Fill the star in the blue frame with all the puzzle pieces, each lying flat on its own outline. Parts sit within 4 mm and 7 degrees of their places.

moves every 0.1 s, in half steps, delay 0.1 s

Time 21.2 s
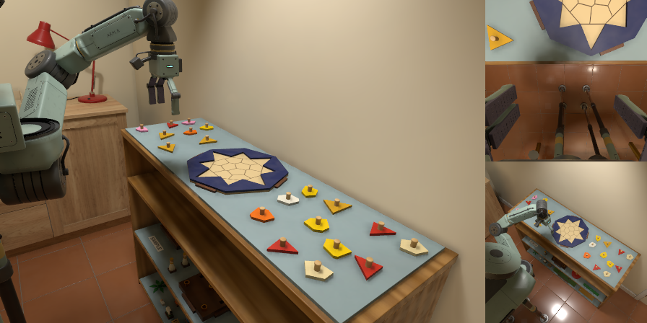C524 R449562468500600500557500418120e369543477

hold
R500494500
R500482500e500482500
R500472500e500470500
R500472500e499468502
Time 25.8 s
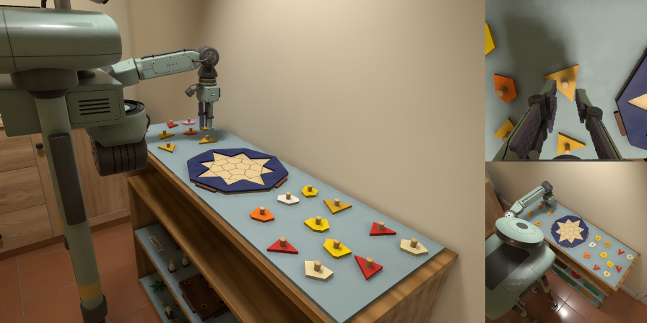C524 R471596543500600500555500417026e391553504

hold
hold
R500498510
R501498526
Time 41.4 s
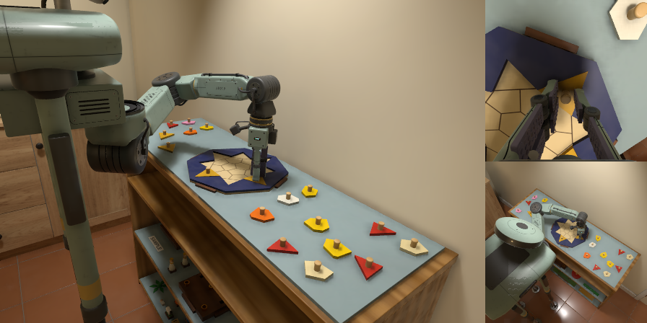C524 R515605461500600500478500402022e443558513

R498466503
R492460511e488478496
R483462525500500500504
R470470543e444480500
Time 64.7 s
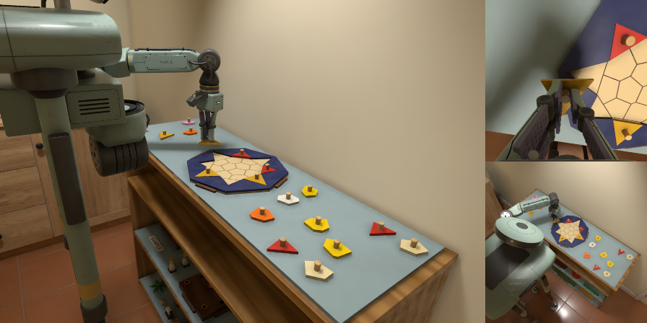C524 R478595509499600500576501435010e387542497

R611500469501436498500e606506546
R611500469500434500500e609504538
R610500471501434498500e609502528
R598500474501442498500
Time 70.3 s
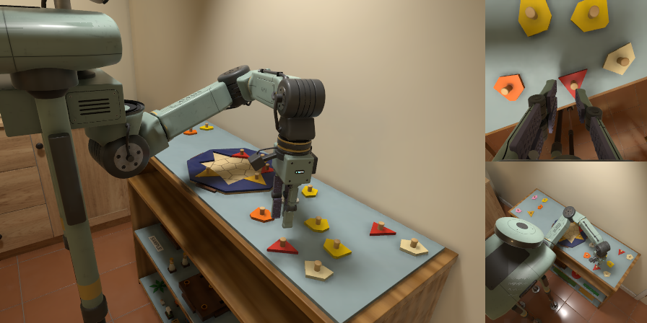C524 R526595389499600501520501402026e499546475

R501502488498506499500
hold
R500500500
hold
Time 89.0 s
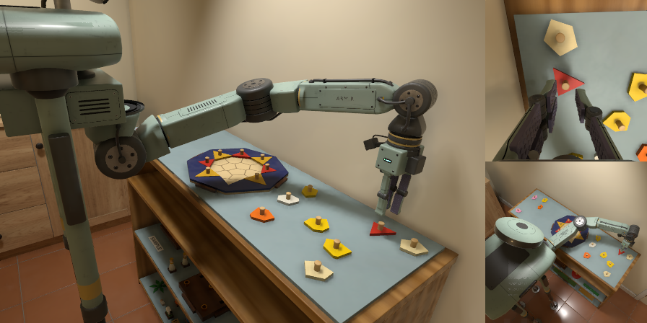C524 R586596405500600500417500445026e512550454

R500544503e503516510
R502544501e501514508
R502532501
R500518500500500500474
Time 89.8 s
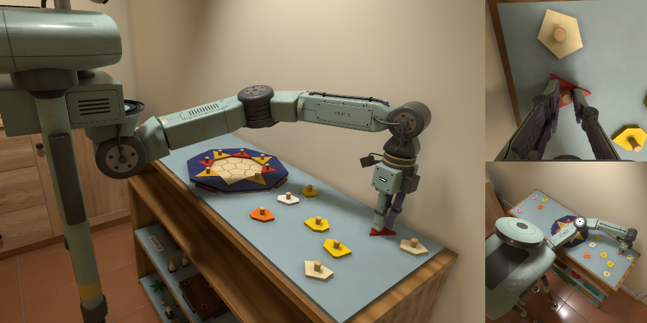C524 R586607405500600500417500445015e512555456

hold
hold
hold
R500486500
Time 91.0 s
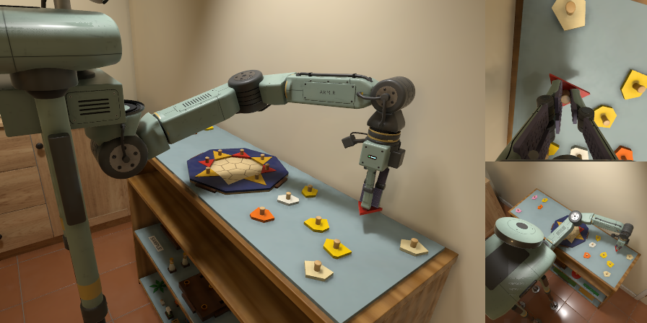C524 R576595412501600500439501421010e504546467

R416502551500422503500e439488574
R417500550499424502500e438498571
R417502550499424502500e438512571
R416500551499422502500e435512566
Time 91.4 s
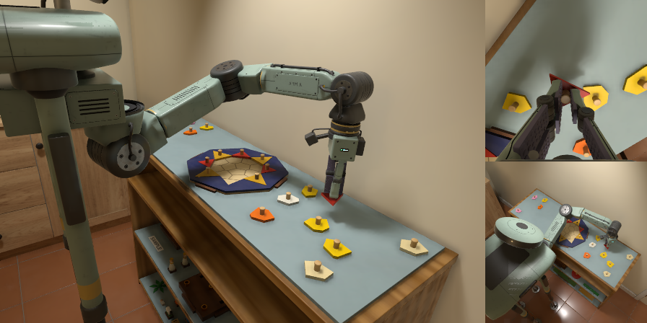C524 R558595422501600500491500400010e491543483

R417500550499422502500e428500558
R416500551499422504500e422494553
R416500551500422503500e423506552
R416500551499422502500
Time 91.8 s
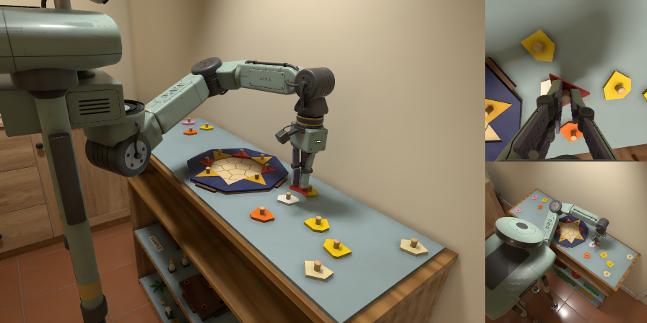C524 R542595432501600500540500408010e476544496

R417500550499422502500
R416500551499422502500e403494534
R416500551500422503500e406510534
R416500551499422502500e399508526
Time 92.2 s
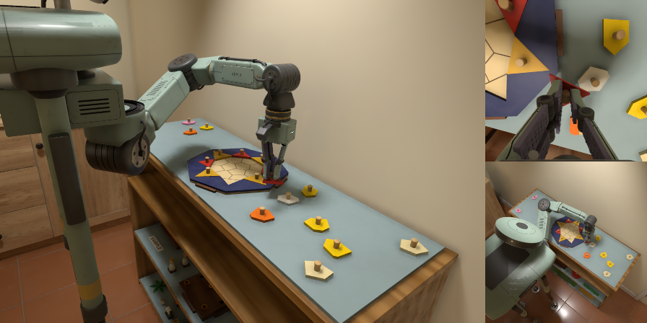C524 R522595444501600500587499450010e456543505

R420500549499426502500
R425498546502432501500
R438500538502442501500
R455504529499456502500
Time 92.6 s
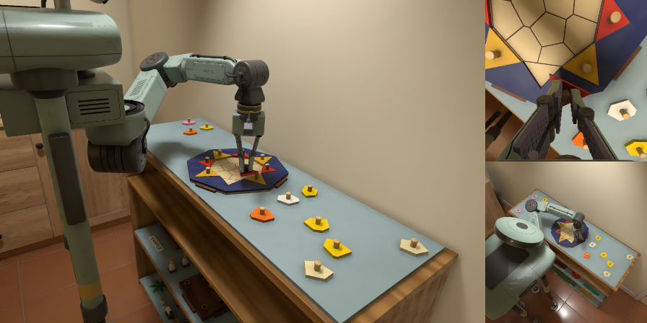C524 R507595453501600500600499497010e434543509

R467508520499468502500
R479518514500480500500
R490528507500490500500
R496530502
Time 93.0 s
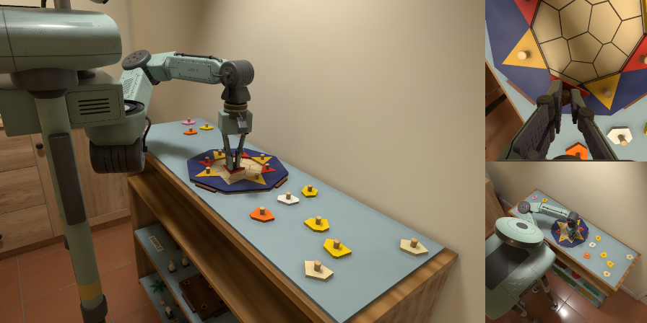C524 R497597459500600500596500528010e422543509

R497526500
R500516500
hold
hold
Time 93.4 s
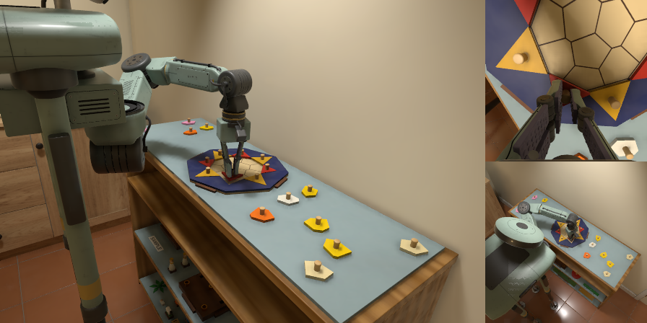C524 R497602460500600500596500529010e421545510

hold
R498500499
R498502499500498500500
R498504499
R498508499
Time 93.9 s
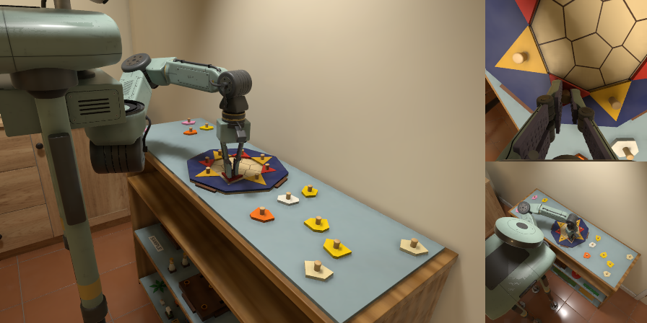C524 R497603459500600500595500530010e421545510

R500510497
R499508494
R499508494
R500506497
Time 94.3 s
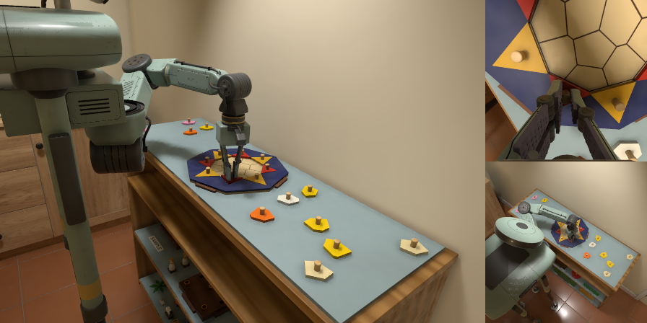C524 R496605459500600500595500530010e422546510

R500504497
hold
hold
R500500500500500500511
hold
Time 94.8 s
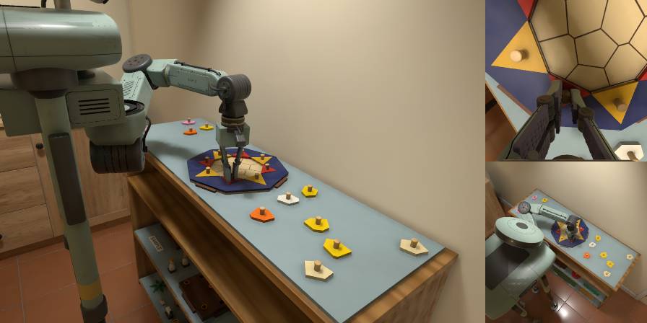C524 R496605458500600500595500530010e422546510

hold
hold
hold
hold
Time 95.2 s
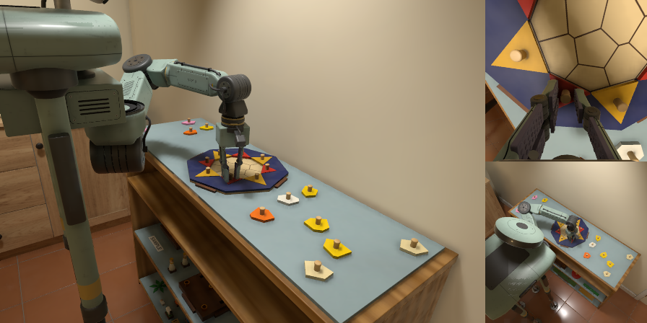C524 R496605458500600500595500530022e422546510

R500496500
R500482500e498486493
R500466503
R495458514500506500500
R488462529500516500504
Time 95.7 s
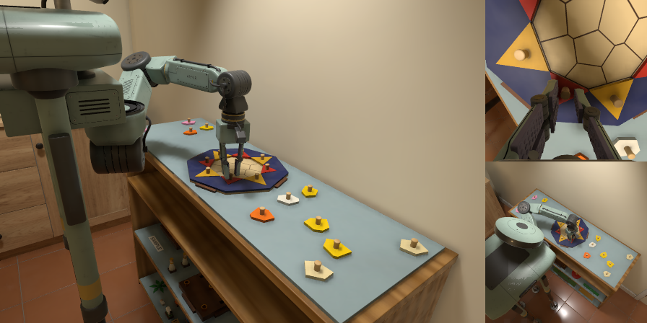C524 R496601459500600500595500530022e421544509

R480472553500528500500
R472484577500540500500
R464492601500554500500e426546499
R456498617502562501500e412522483
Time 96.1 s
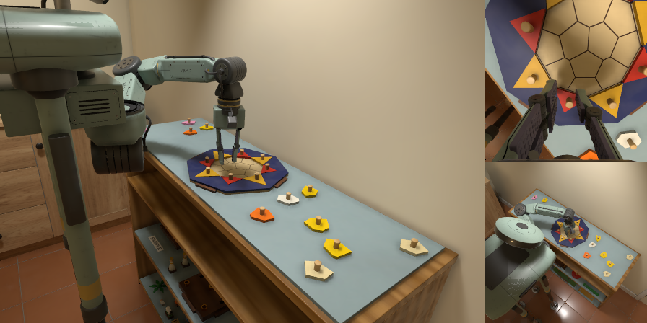C524 R492595469501600500599499511026e413550510

R452500622502566501500e413502472
R453502625502568501500e423496469
R453502625502566501500e439496471
R455500622502564501500e454500478
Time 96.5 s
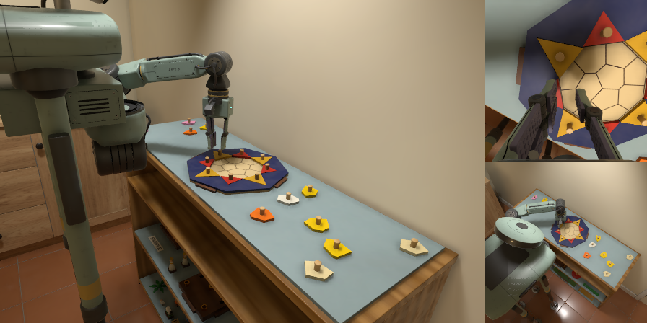C524 R483595494500600499593499464026e395553505

R453500620502566501500e461492478
R454500623503566500500e474498485
R454500623503566500500e484490488
R455502622503566500500e495498496
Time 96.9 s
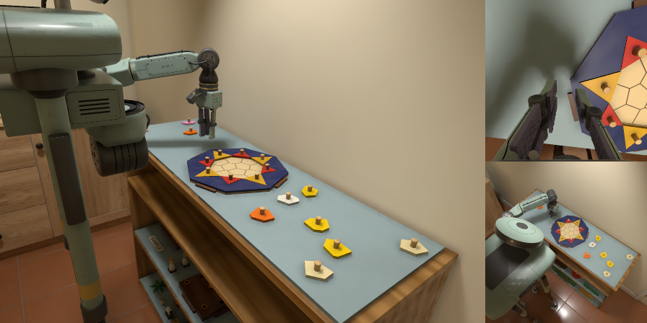C524 R473595520500600499566499425026e387553501

R454500623503566500500e505510506
R455502622502564501500e514510511
R455502624503566500500e523490510
R455500624504566501500e529496515
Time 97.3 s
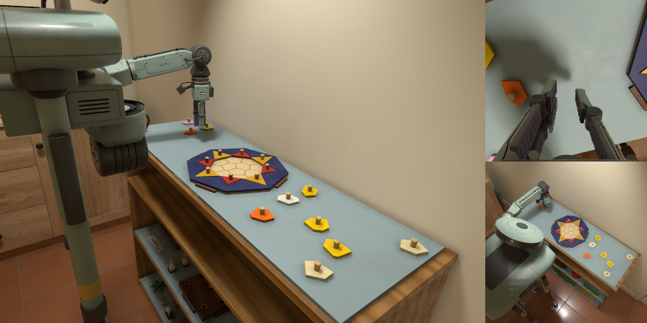C524 R463595546501600498524498403026e387554502

R454498626504566501500e542508524
R457502623503566500500e552510527
R455502624503566500500e567506528
R459500617504562501500e581504529
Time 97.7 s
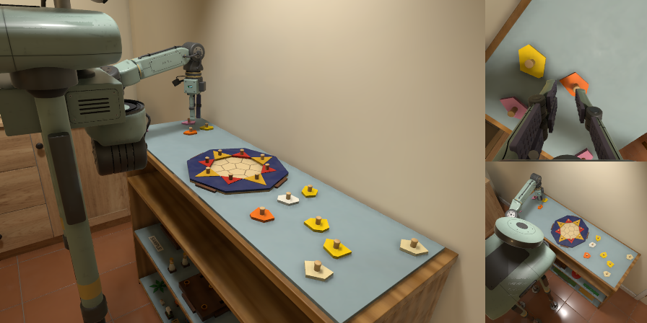C524 R453595573501600498476499403026e396555507

R465500602504554501500e588502527
R475500576504540501500
R483500552504528501500
R491502531503516502500
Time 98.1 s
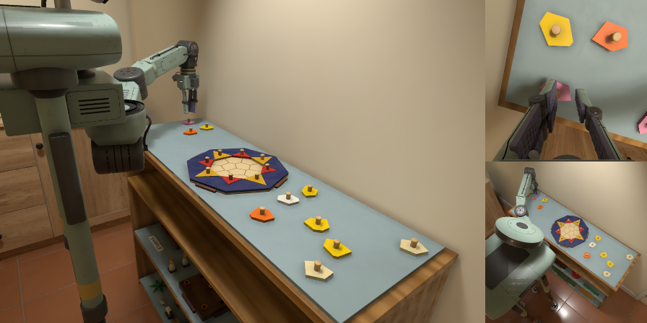C524 R445595593501600498441499419026e414556512

R499502514503506502500
hold
hold
hold
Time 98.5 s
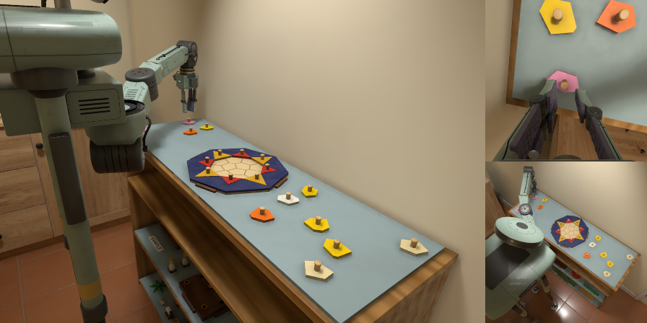C524 R444596597500600499435500424026e420556513

hold
hold
R502498501
hold
hold
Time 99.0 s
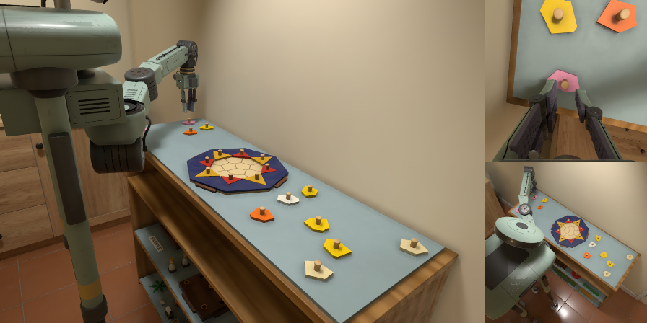C524 R444595597500600500435500424026e420556513

hold
R500502500500506500500
R500504500500514500500
R500506500500526500500
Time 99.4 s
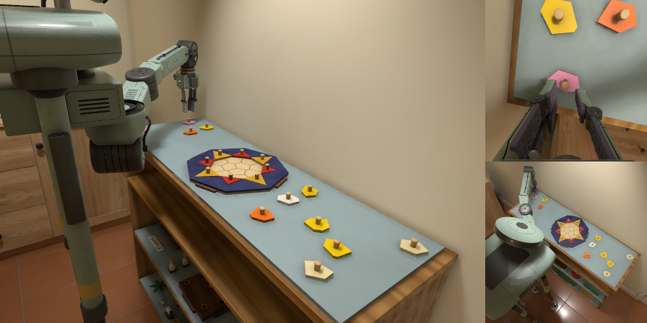C524 R444595597500600500434500425026e421556513

R500508500500536500500
R502510501500548500500
R502512501500558500500
R502512501500560500500
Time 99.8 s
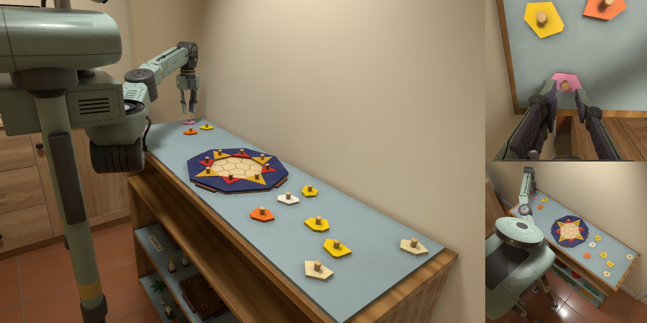C524 R444597597500600500420500440026e420557513

R500512500500558500500
R500508500500544500500
R499508502500528500500e498498499
R500522500
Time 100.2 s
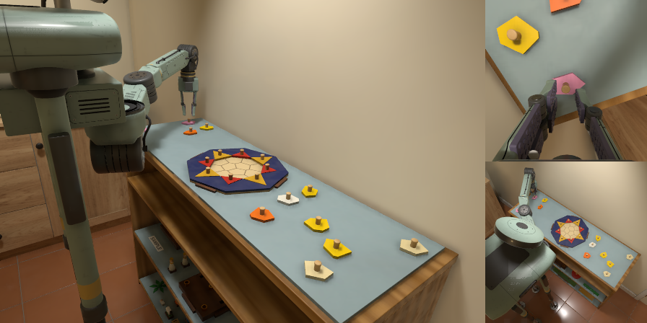C524 R445599598500600500402500481026e419559513

R500534500
R500534500
R500524500500500500474
R500512500
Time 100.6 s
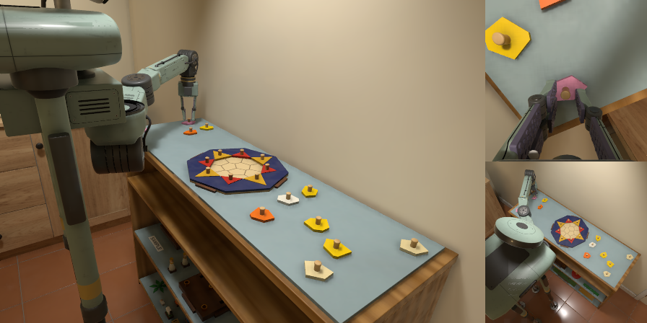C524 R445605598500600500401500487026e417561514

hold
hold
hold
hold
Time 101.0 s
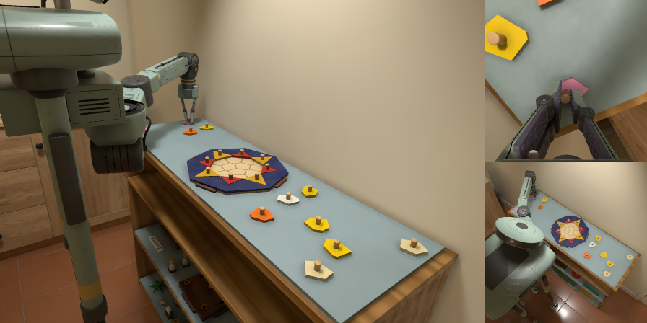C524 R445607598500600500401500487011e416562514

hold
R500486500
R501470498
R504458491500494500500
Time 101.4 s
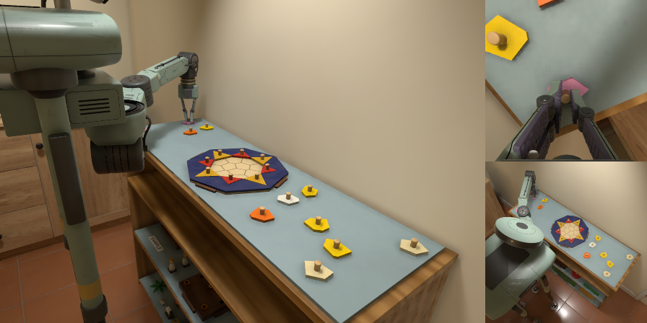C524 R445606598500600500401500487011e416561514

R511454478500486500500
R520460457500474500500e455476486
R527472435500462500500e432482481
R537484412498448499500e424490477
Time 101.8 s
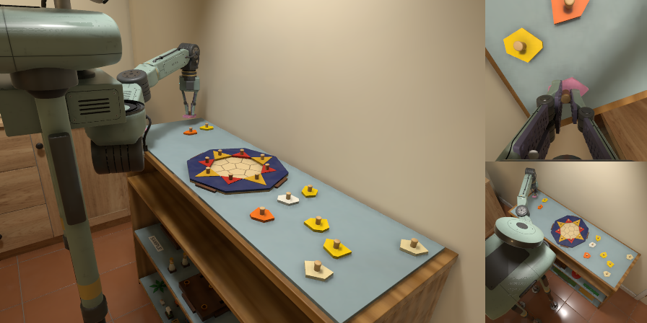C524 R447597593500600501403500476011e412557512

R546496394498436499500e425494473
R551500388497434498500e438496475
R552500386497432498500e451494478
R552500386497430498500e465488481
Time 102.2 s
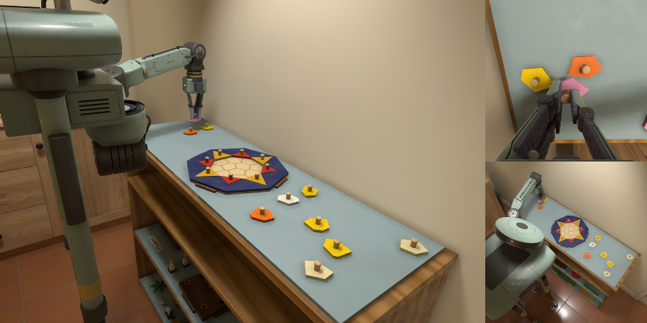C524 R454595575499600501418500443011e397555507

R549500386497430500500e473484482
R550500385497430500500e479482484
R549500389497432498500e490476487
R552500386497432498500e495470486
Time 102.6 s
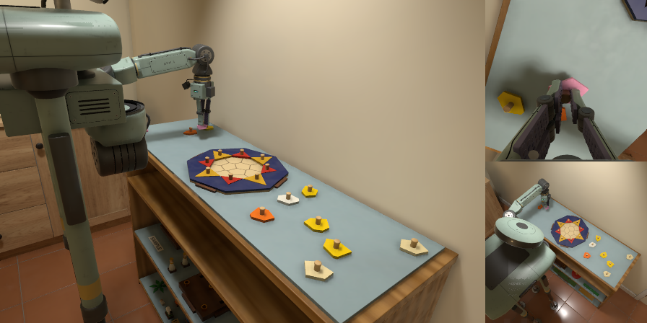C524 R465595551499600501455501411011e390551503

R551500388498432499500e504466488
R553500387498432499500e512464491
R552500389497432498500e519486505
R552500386496432499500e527490511
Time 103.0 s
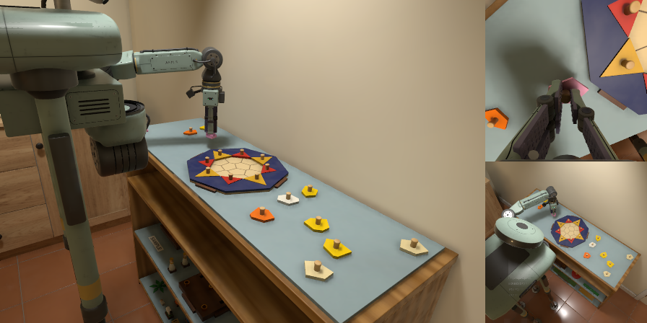C524 R475595527500600501504501400011e390544500

R551500388497432500500e535498517
R552498386498432499500e544498518
R552500389498432499500e555504524
R552500389498432499500e568504527
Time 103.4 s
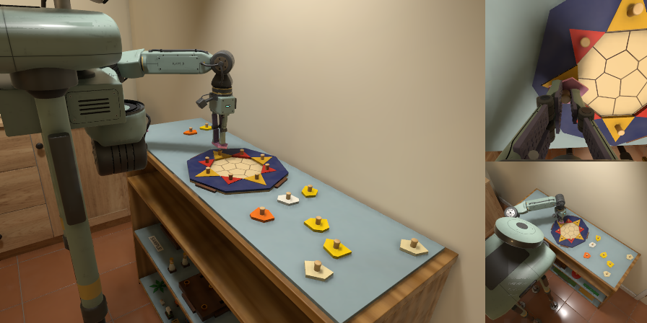C524 R487595500500600501556501417010e397543503

R551500390498434499500e575502524
R546500400498440499500e575500520
R537500415498450499500e575508517
R530502435498460499500e562506512
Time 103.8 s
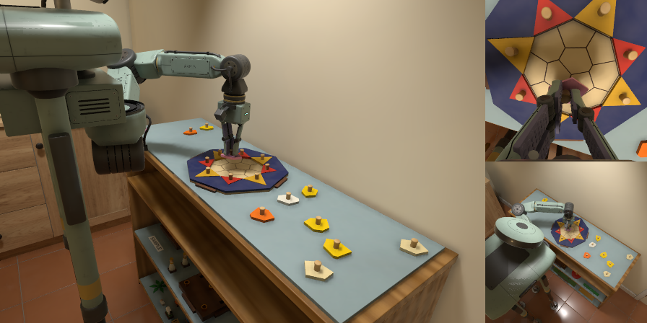C524 R497595478500600501588501452010e412542507

R521508456498472499500e544512511
R515518471498482499500e535528514
R508528483498490499500e522528511
R503530492
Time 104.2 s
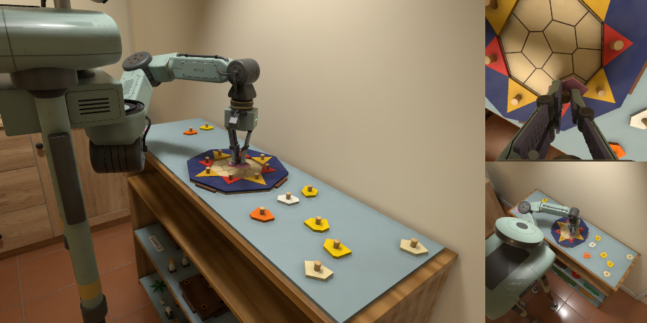C524 R502596467500600501596500473010e423545510

R501526498
R500516500
hold
hold
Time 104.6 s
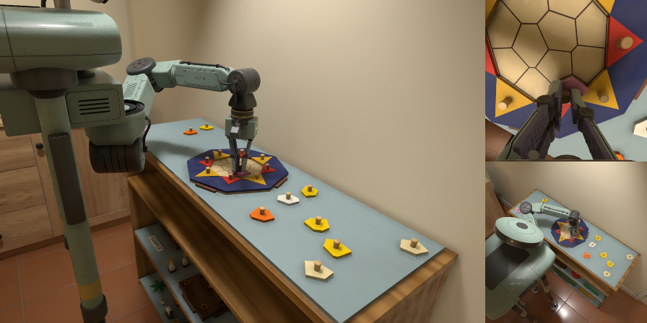C524 R503602466500600500597500476010e424548511

hold
R500500500500498500500
R499502502500494500500
R499506502500492500500
R500510500
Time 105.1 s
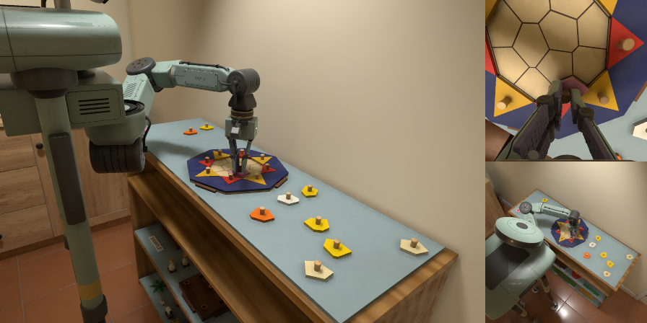C524 R503602466500600500597500477010e424548511

R501510498
R501510496
R501508496
R500506497
